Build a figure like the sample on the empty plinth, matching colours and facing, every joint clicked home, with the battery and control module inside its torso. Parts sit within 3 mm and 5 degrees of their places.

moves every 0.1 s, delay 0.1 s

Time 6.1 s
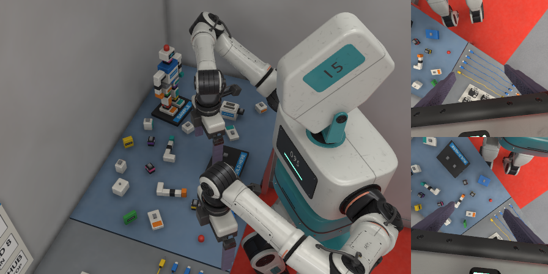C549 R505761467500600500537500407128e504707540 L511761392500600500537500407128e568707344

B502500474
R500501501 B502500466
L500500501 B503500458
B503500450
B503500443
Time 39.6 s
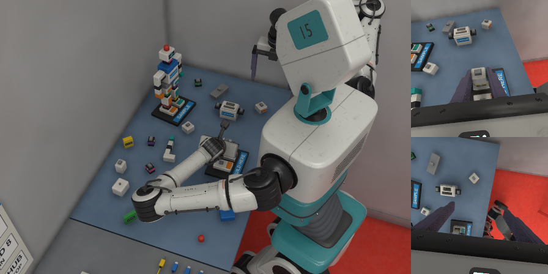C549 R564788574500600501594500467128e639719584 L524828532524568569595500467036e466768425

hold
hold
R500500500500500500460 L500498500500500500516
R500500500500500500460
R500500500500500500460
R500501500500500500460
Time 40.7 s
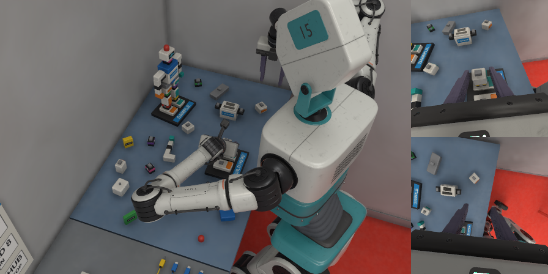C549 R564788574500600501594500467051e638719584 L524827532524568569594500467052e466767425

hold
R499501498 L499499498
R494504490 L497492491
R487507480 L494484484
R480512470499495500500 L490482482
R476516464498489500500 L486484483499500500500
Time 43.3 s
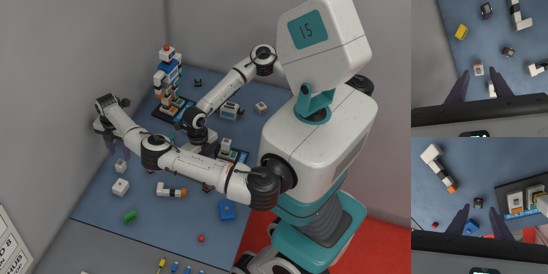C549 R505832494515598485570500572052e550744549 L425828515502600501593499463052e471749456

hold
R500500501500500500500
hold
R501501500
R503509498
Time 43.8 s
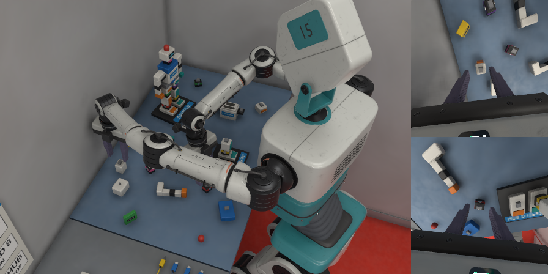C549 R504833494515598486569500573052e550744548 L424829515500600500593500464052e471749457

R504517497
R504520497 L500501500
R503520497
R502517497
R502512499
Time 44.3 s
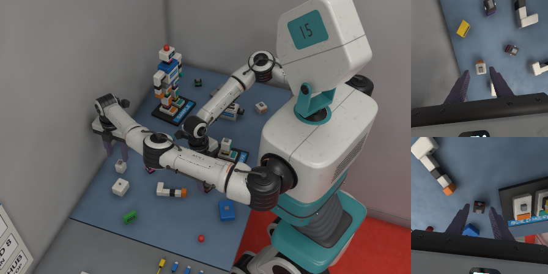C549 R506841493515598486569500572052e550749547 L424829515500600500593500464052e471749457

R501506500
hold
hold
R500500500500500500460
R500500500500500500460
R500500500500500500460
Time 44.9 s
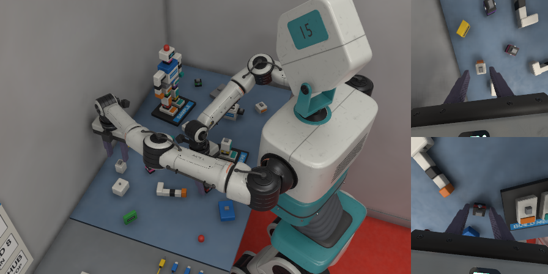C549 R507845492515598486569500572052e550751547 L424829514500600500593500464052e471749457

R500500500500500500461
hold
hold
R500498500
R500490500500503500500
R500482501500506500500
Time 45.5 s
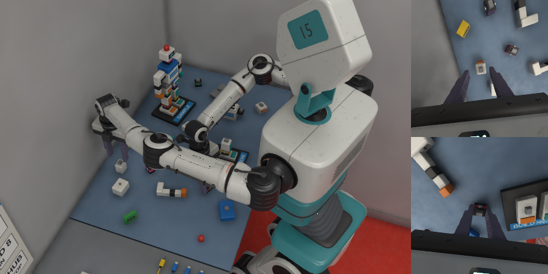C549 R507845492515598486569500573030e550751547 L424829515500600500593500464052e471749457

R502481503500511500500
R504484505500516500500
R505487508500518500500
R507489511500518499500e510484515
R509492513499517499500e512485517
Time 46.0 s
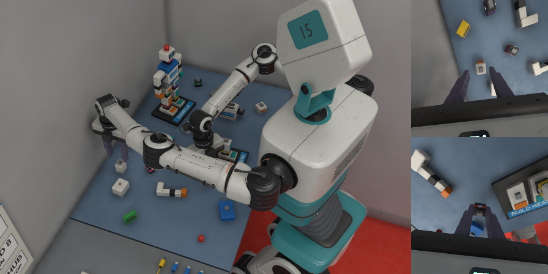C549 R508836495511598483584500554030e553743554 L424829515500600501593500464052e471749457

R509494514499517500500e513490518
R509495514500518500500
R509497515500518499500
R508497516500517499500
R508498516500517499500
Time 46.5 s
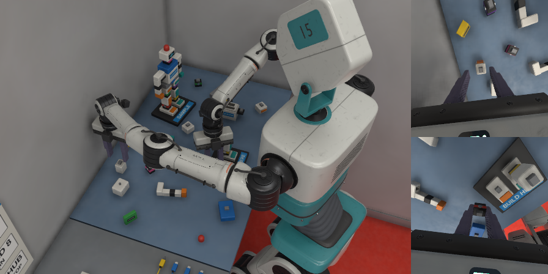C549 R513832502504598480597500522030e560737563 L424829515500600501593500464052e471749457

R508498516500517500500
R507498516500518500500
R506499517500518500500
R506500516500517499500
R506503514500517499500
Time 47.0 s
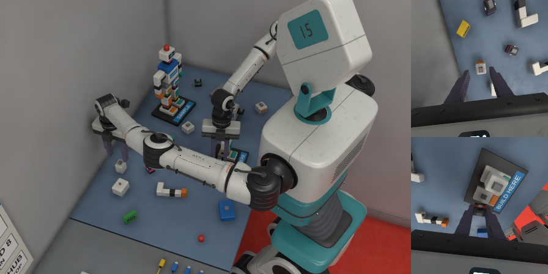C549 R516831512497598479599500488030e569732571 L424829515500600501593500464052e471749457

R503505511500516500500
R502503506501510500500
hold
R500500500
R500501500500500500500
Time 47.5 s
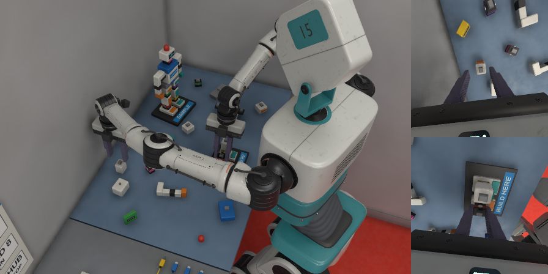C549 R518833516493598481594500466030e572730573 L424829515500600501593500464052e471749457

hold
L500502500
R500503500 L501512498499501500500
R500508500 L502522497
R500511500 L502527497
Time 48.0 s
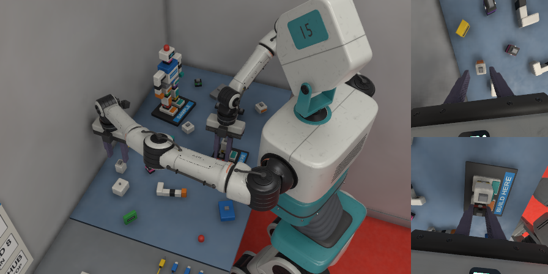C549 R518833516493598481594500466030e572730573 L425831514500600500593500463052e471750457

R500511500 L500527499
R500511500 L500522500
R500512499 L500515501
R500513499 L499508500
L499504500
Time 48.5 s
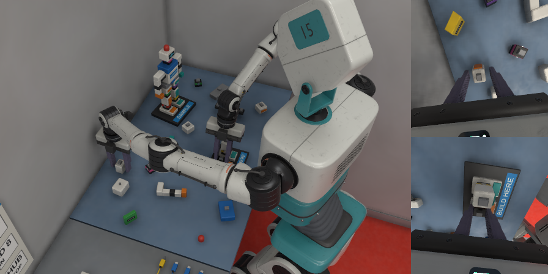C549 R518837516493598480594500466030e571733573 L425844514500600500593500463052e474758460

hold
hold
hold
hold
L498501501
L497501501
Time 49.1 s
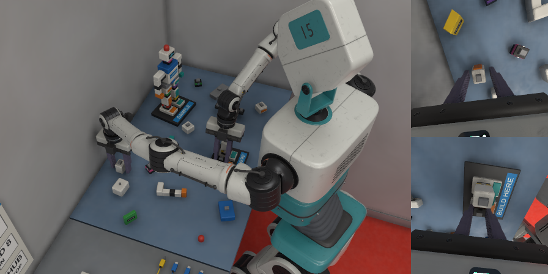C549 R518837516493598481594500466030e571733573 L425844513500600500593500463052e474758460

hold
hold
hold
R500505500
R500499500
R500498500
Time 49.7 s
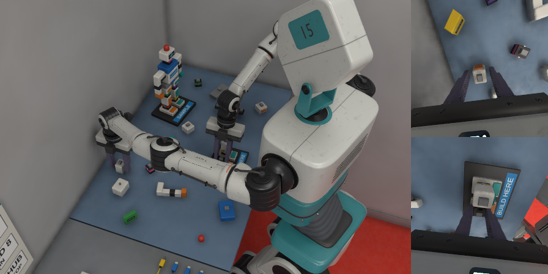C549 R518837516493598480594500466030e571733573 L425845514500600500593500463052e475759461

hold
hold
hold
R500498500499500500523 L500501500500500500460
L500501500500500500460
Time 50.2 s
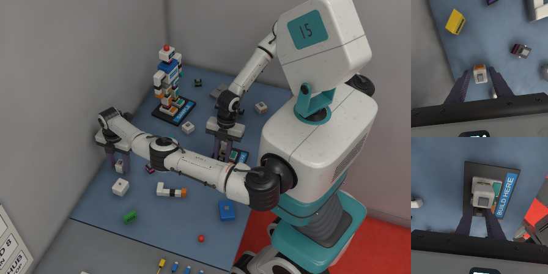C549 R518837516493598480594500467030e571733573 L424845514500600500593500463052e475758461

L501500500500500500460
hold
L499500500500500500460
L500501500500500500490
R501498501 L501499500500501500490
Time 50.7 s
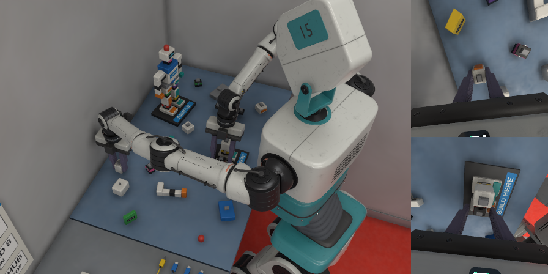C549 R518836516493598480594500466053e571733573 L424844514500600500593500463029e475759461

R501488503 L501489500500503500490
R501475505 L503478501500505500500
R501463509 L514475501500510500500
R501456512501500500500 L525477502500515500500
R499453516504498499500 L532482502500517499500
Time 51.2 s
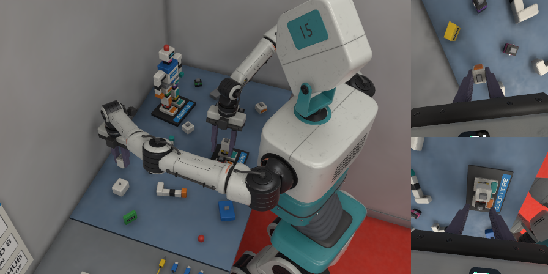C549 R519823519493598480594500466053e576727575 L429836514499600500588501452029e471752455

R495454521507495497500 L537486502500518499500
R490458528508494497500 L540490502500518499500
R486463532509493497500 L541492502499518499500
R483470538510493497500e496492493 L542493502499518499500e498489494
R480478543510494497500e491490488 L541493502500518499500e499489496
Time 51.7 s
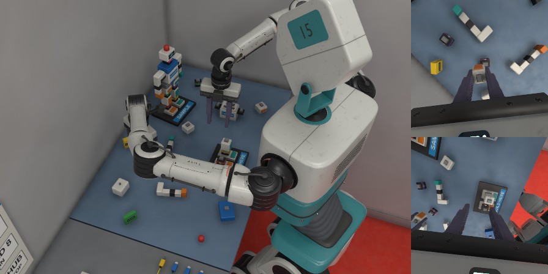C549 R514800534498600493597500476053e580715573 L450829516499600500566501425029e466744445

R479487547510494498500e488493488 L541495501500518499500
R479494548511493498500 L542496501500518499500
R481502550511493499500 L542496502500518499500
R483507552511494499500 L542495502499518499500
R485513552511494499500 L542496501499518499500
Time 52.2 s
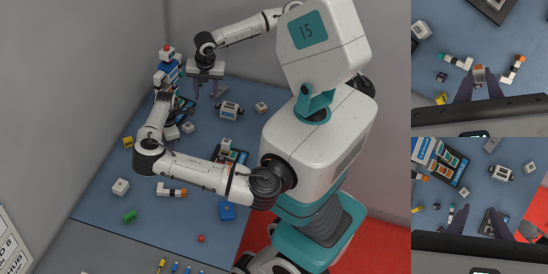C549 R503795560502599512599500489053e574714569 L473826517499600500536501407029e466740444

R487517551511493500500 L542497501500518499500
R490520550511493501500 L542497501500518500500
R492522550511494501500 L542497500500518500500
R494524549510494501500 L542498500500518499500
R496526548510493501500 L541499500500517499500
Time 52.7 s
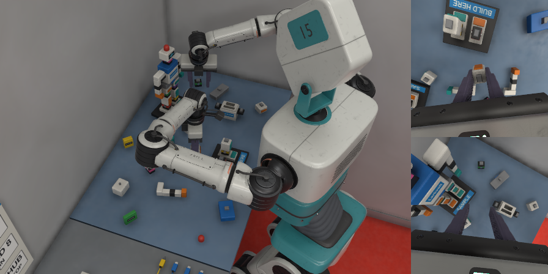C549 R497805588500595531600500501053e570722569 L496824517499600500502500400029e468738449

R498528547511493501500 L540500499499517499500
R499529546511493501500 L538501499499518500500e510497520
R500531544511493502500e504526510 L531503499500515500500
R500532543510493503500e508530512 L522505500500512499500
R500532539510493502500e506529508 L512505500500507499500
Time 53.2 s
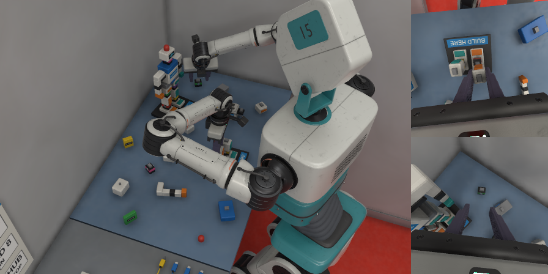C549 R496820613494588548599499513053e570734572 L516825517499600500471500404029e472737459

R499531533509494502500
R498526524506496502500
R498519516504497502500
R498511508e501513501
hold
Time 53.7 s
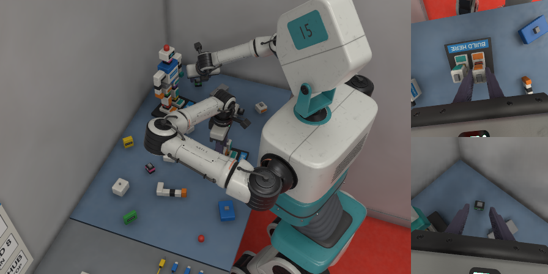C549 R496833628488581557598500521053e570747574 L518826517500600500467500406029e473738460

R500501500
hold
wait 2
L501500500
L502499499
hold
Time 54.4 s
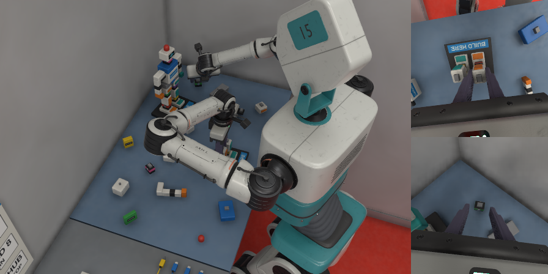C549 R495834628487581557598500522053e571748574 L518826517500600500467500406029e473738460

L500500500
hold
hold
R499508504500503500500 L500504500
R498516508500505500500 L499508501
R498519509500504500500 L499511501
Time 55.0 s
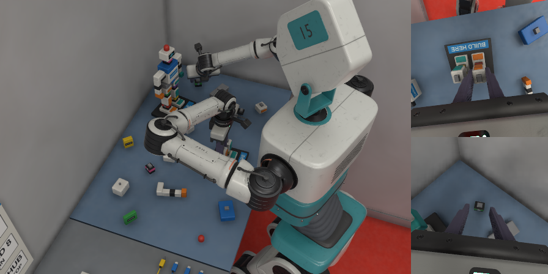C549 R495835629488581558598500520053e570750573 L518826517500600500467500406029e473739460

R498517510 L500511500
R498513509 L500513500
R498509507 L500512500
R498505504 L500513500
hold
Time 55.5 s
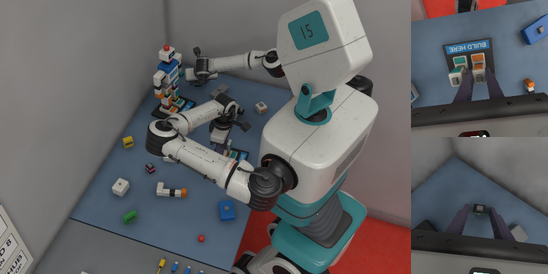C549 R495843633490581558599500516053e564760566 L518830517500600500467500406029e473741461

hold
hold
hold
R499502502
hold
hold
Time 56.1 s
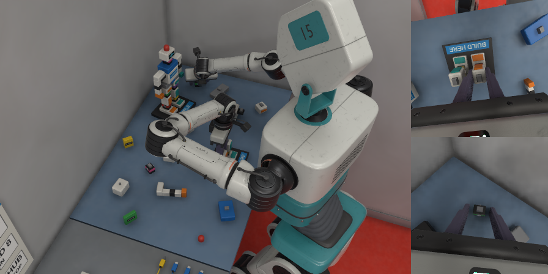C549 R495844634490581558599500516053e564761566 L518830517499600500467500406029e473741461

hold
L499505500
L500499500
L500498500
hold
hold
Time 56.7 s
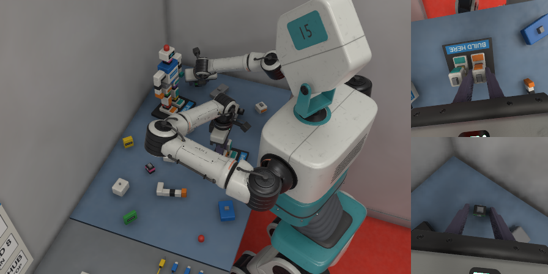C549 R494844634490581558599500516053e564761566 L518830517500600500467500406029e473741461

hold
R500500500500500500460 L500498501500500500521
R500500500500500500460
R500501500500500500460
R500501500
R500500499500500500460 L500498500
R500500499500500500490
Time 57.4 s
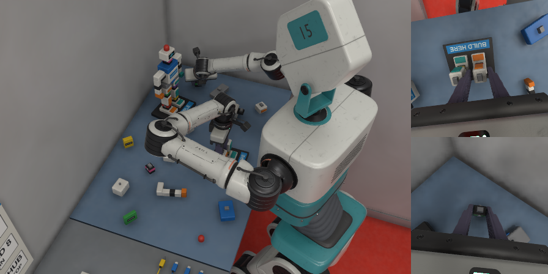C549 R494844634490581558599500516030e564761565 L518829517500600500467500406050e473740461

R500498501500499500490 L500499499
R499490500500497500490 L500488500
R499480497500493500500 L500476500
R500477490500488500500 L499472500
R500480483500484500500 L496475501500499501500
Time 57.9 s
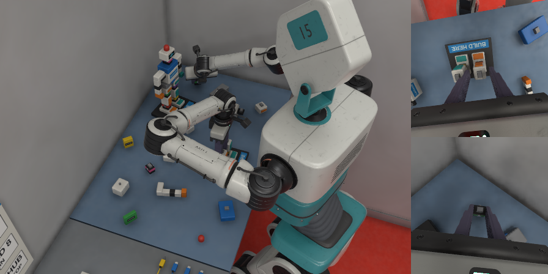C549 R494839633487581558598500522029e567756570 L518824517500600500467500406050e473738460

R500483477500482499500 L484485505500498502500
R501485474499481499500 L471495511501497503500
R501488473499481500500e527485516 L459503516501496503500
R501489472499481500500e527490514 L452508519501496504500
R500489471499481500500 L450511521501496504500
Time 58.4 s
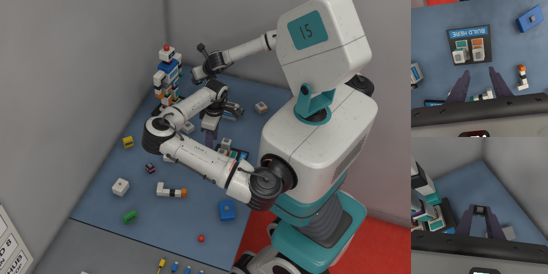C549 R494830621469581550585500553029e582742582 L506817521496600501471500404050e472734457

R501489471500482500500 L450512522501495504500
R502490470500482500500 L450513522502495505500
R503492470499481499500 L451513523502496505500
R503492469499481500500 L451513525501496505500
R503492469499481500500 L452514525501495505500
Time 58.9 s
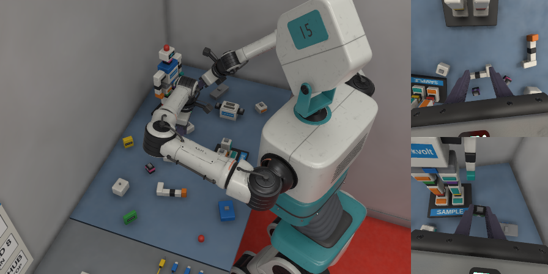C549 R495824605453581536561500580029e594736586 L478823533489599502480500402050e473740460

R503492469500481500500 L455514524502495505500
R504493469500482500500e513491502 L459514523502496505500
R505493469500482500500e511490501 L469514518501497504500
R505494468499481499500 L480513512501498503500
R505494468499481499500 L490508507501499503500
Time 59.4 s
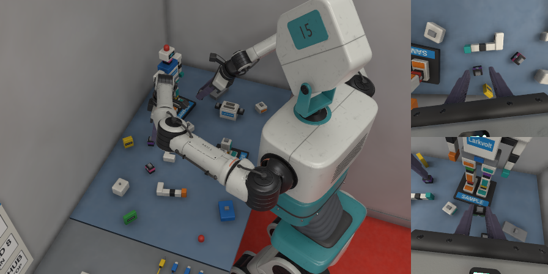C549 R498819587443580517529500596029e602732588 L455831545482598501488499401050e481748472

R505494468500481500500e512504503
R506494468500481500500 L500500501
R507495468499482500500
R506495467499481500500
R507495468500481500500
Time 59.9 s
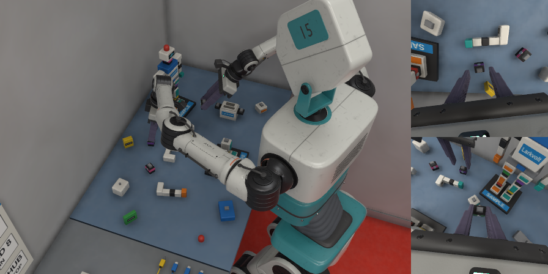C549 R501816569441581496493500600029e607732589 L453833546479598502489500401050e483750474

R507495468500481500500
R508496468500481500500
R508497467500481500500
R509497468500481500500
R509497468500481500500
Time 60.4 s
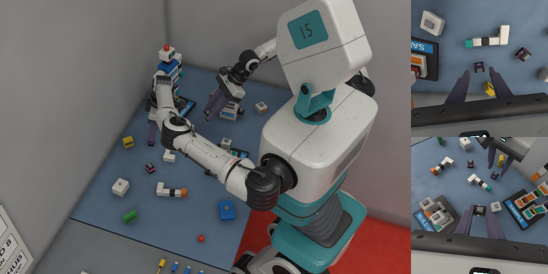C549 R505814551447581476458500591029e608733589 L453833546479598502489500401050e483750474

R509497468499481500500
R510498469499481500500
R510499469500482500500
R510499469500482500500e488503498
R510500470500481500500e485503497
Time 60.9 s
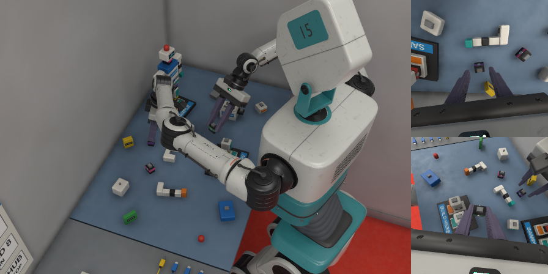C549 R511812534458581458429500570029e606737590 L453833546479598502489500401050e483750474

R511501471500481500500
R511503472500482499500
R510505476500482500500
R508507481499484500500
R504505490499491500500
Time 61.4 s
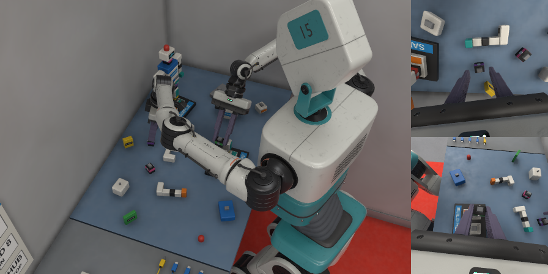C549 R517814518476581447409500541029e597740588 L453833546479598502489500401050e483750474

hold
R500500500
hold
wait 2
R501500500
hold
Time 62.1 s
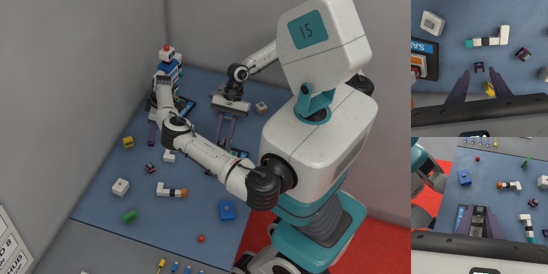C549 R518815516480581444406500533029e595742587 L453833546479598502489500401050e483750474

hold
hold
R500503500 L497509501500501500503
R500507500501500500500 L494518501501502500500
R500510500 L495522501
R500511499 L495520501
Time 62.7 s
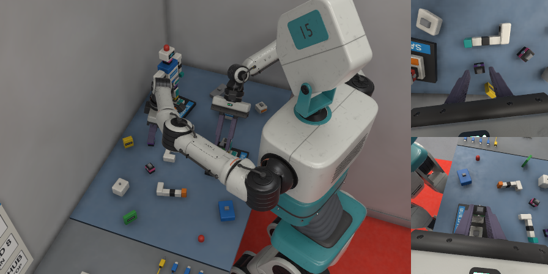C549 R518816516480581445406500533029e595743587 L451837547479598503488500401050e483753474

R500511499501500499500 L497516502
R500510499 L497511501
R500511498 L498506500
L499503500
hold
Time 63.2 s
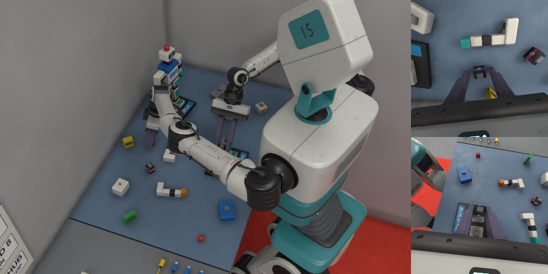C549 R518819516481581445406500533029e594744587 L450844547479598503487501401053e486758476

hold
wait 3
L498501500
hold
hold
hold
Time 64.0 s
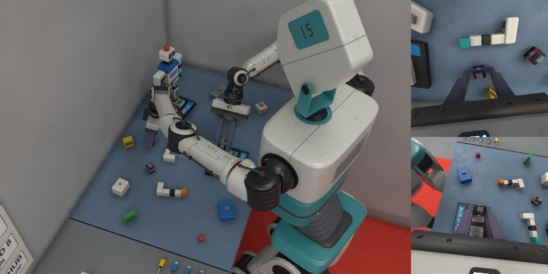C549 R518819516481581445406500533029e594744587 L449845547479598503487501401053e486758476

R500504499
R500499500500500500500
R500498500
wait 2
L500500500
R500497500500500500534 L500500500500500500460
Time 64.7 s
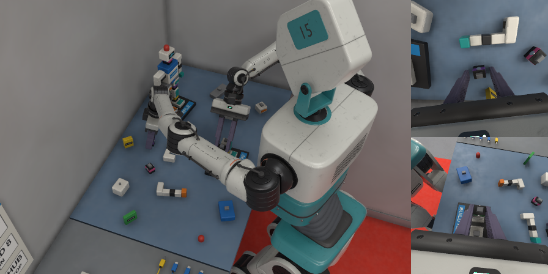C549 R518819516481581445406500533029e595744587 L449845547479598503487501401053e486758476

L501500500500500500460
L501500500500500500460
hold
hold
R501501501
hold
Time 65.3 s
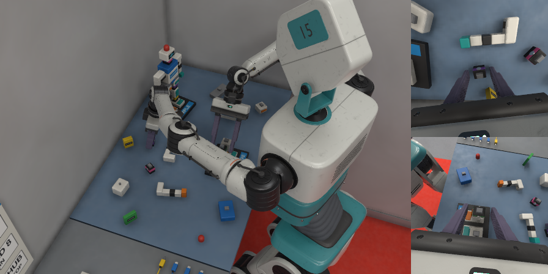C549 R518818515481581445406500533064e595743587 L449845547479598503487501401053e486758476

L500501500500500500468
R501499501 L500499500
R503490507 L501489500500498500500
R505481516501501500500 L502478499500494500500
R510481526504504498500e521483505 L510473498500489500500
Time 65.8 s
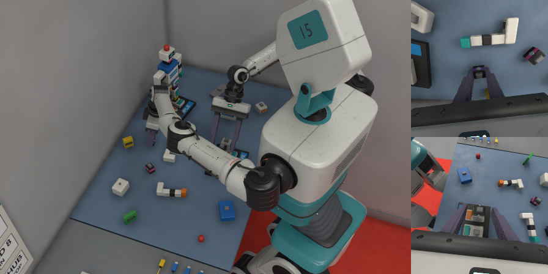C549 R518816517481581445406500533063e596743588 L449843547479598503489501401030e486757476

R516487535507508497500e525480504 L520474497499485500500
R521496543509510496500e530483504 L527477495499483500500
R525504549509511495500e532488503 L531481494500482499500
R526510551509512494500 L533484493500482499500
R526513550510512493500 L535486492499483499500
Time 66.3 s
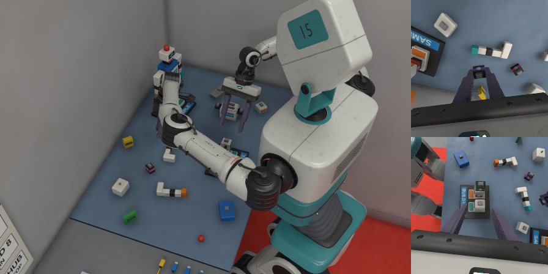C549 R528811538478589459412500548063e611734590 L461830545479598497517501401030e483747474

R527514549510512493500 L536487492499483499500e503485503
R528515549509512493500 L536488492500482500500
R528516549509512493500e522500499 L536489491500482500500
R528517548509512492500e517500499 L537490491500482499500
R529517547508511492500e513499498 L536491491500482499500
